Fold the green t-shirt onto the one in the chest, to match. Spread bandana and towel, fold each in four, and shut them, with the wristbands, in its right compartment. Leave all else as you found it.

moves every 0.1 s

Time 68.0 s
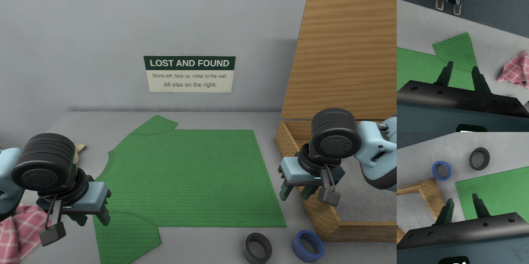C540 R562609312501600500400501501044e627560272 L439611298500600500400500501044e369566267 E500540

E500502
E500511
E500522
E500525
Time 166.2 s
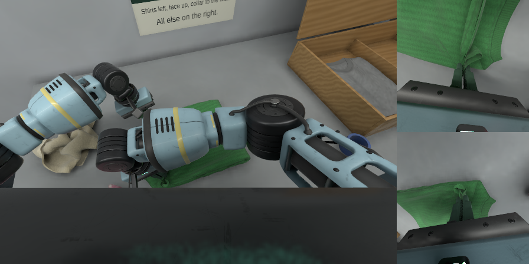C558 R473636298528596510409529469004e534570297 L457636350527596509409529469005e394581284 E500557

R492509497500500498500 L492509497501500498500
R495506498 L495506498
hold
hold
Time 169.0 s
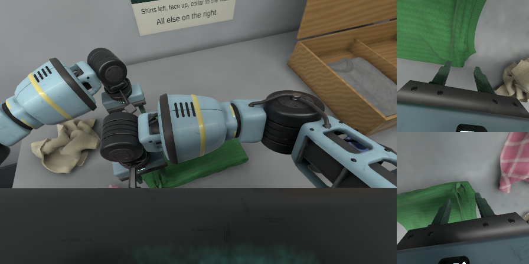C558 R468626294504600501405504468056e542570300 L447626343503600501405503468054e392575287 E500557

R527523506501500495500 L516523506502500495500
R517529503 L509526503
R504532501 L502527500
R495521499 L498518499
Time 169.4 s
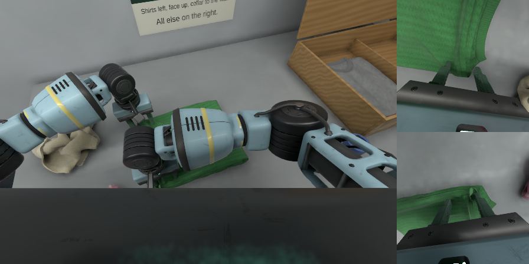C558 R475640295508600502406508468056e547575299 L451638345508600502406508468054e395580286 E500557

R490507497e490500497 L496507499
R489502496 L495501498
R489501495 L495501498
R489501495 L495502498
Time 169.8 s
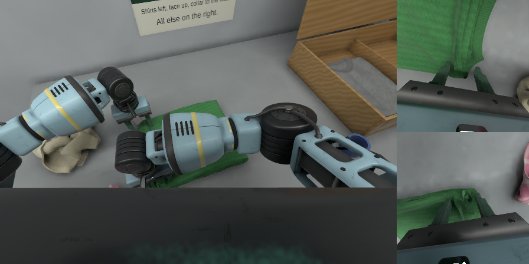C558 R471641294508600502406508468056e542575297 L450640344508600503406508468054e394580285 E500557

R488501496 L495501498
R488501497 L495501498
R490501497 L495502499
R494502498 L497503499
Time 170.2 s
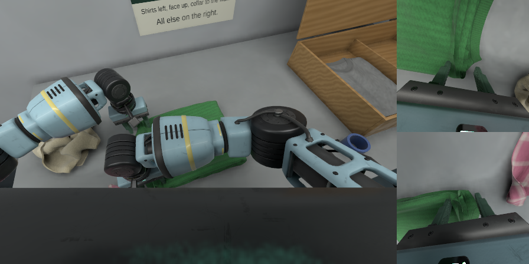C558 R466641293508600502406508468056e537576296 L448640344508600503406508468054e392581284 E500557

R498504499 L499504500
R499505500 L500505500
R500506500 L500506500
R500506499 L500506500
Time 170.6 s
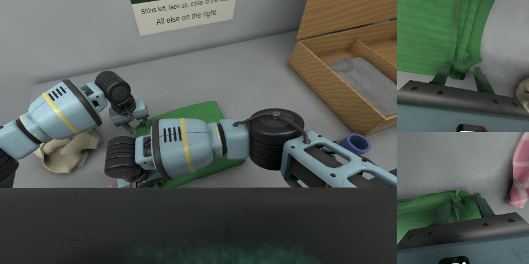C558 R466644292508600502406508468056e537577295 L447642344508600503406508468054e392581283 E500557

R500505500 L500506499
R500503500
R500503500
hold
R500502500
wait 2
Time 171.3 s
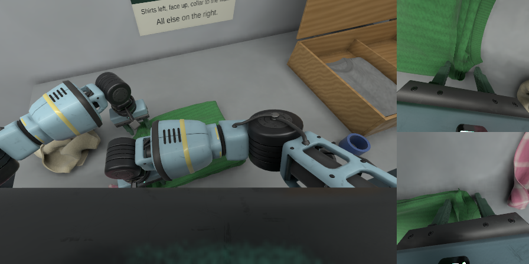C558 R465644292509600502406509468056e536577295 L447643344508600503406509468055e392582283 E500557

hold
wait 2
R501502501500501501493 L500502500499500500494
R503502501500501501486 L502502501499500500487
R503502501 L503503501
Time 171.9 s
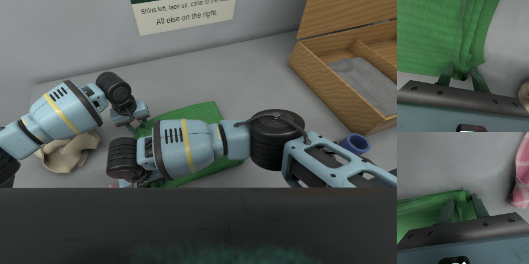C557 R466644293508600503405509469042e537577295 L448643344509600503406509468041e393582284 E500557

R503503501500500500490 L503503501500500501490
R504503502 L503502501
R504503501499500500494 L502503501499500501495
R504503502 L503503501
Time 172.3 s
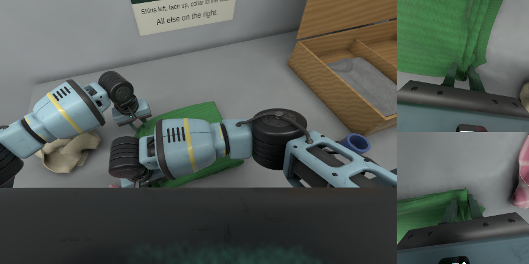C557 R467644293509600503406509468027e538577295 L449643345509600503406509468027e394582284 E500557

R504504502500500501493 L503503501500500501492
R505504502 L503503501
R505504502500500500491 L503504501500500500492
R505504502 L504504501
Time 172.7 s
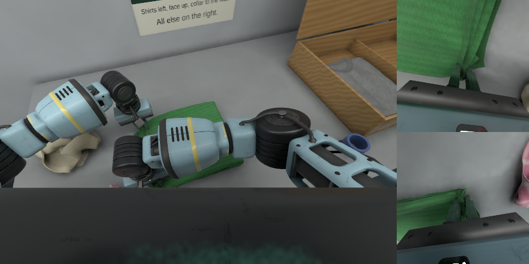C557 R469644294508600503406508468014e540577296 L451643345509600504406509468013e395582285 E500557

R505505502499500500494 L504504501499500500495
R505505502 L504504501
R506505502500500499495 L503505502
R506505502500500499495 L503505502
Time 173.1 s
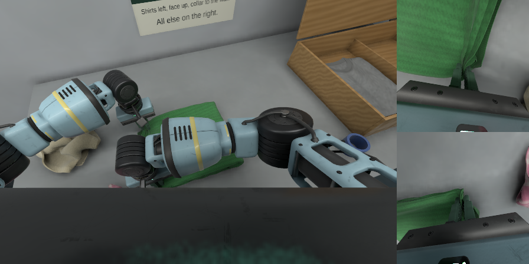C557 R470644294508600503406508468008e541577297 L452643346509600503406509468008e396582286 E500557

R506505502 L503505501
hold
R503505502
hold
hold
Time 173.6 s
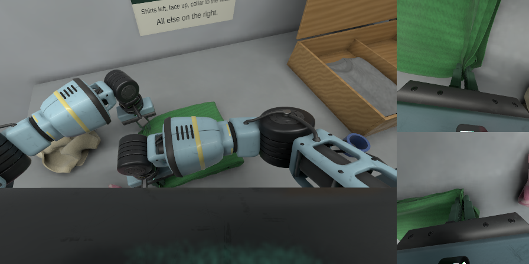C557 R471644294508600503406508468008e542577297 L453643346508600503406509468008e397582286 E500557

R503497501500500500500 L502497501500500501500
R504490501499500501500e505493505 L503490501
R504487502 L503487502500500501500
R504486502 L503486502499501501500
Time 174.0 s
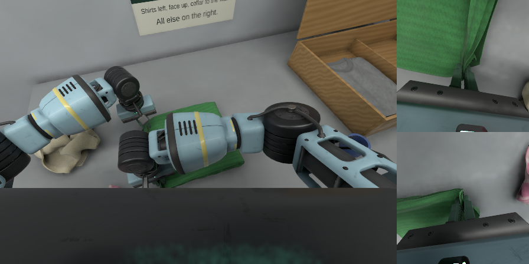C558 R472640294507600502406507468007e544575298 L453639345507600503406508468008e397581287 E500557

R506485502500500502500 L506485502499501502500e505490509
R508484502499500503500 L508484503499500503500
R510484503498500503500 L509483504499500503500
R509484503499500502500 L509483503499500503500
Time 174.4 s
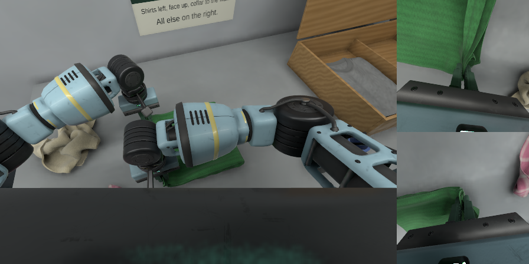C558 R475633295503600501405503468007e550573300 L456632347503600501405504468008e400577291 E500557

R509484503499500502500 L509483503499500503500
R508485502499500503500 L508485503499500502500
R506491501 L505492502
R502497500 L502497501500500501500
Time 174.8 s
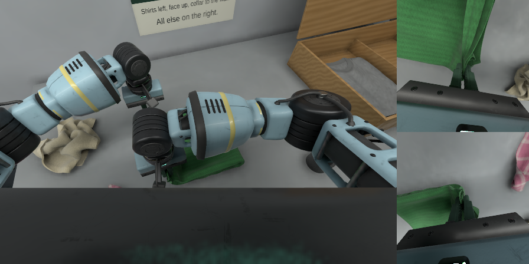C558 R478627296500600500405500468007e555571302 L460626348500600500405500468008e404575294 E500557

hold
hold
hold
L500501500
R500501500 L500502500
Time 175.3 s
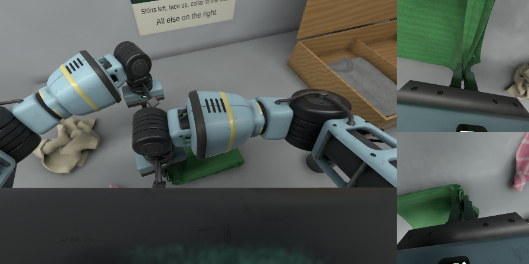C558 R478627296500600500405500468007e555570302 L460626348500600500405500468008e404574294 E500557

hold
R501501500
hold
hold
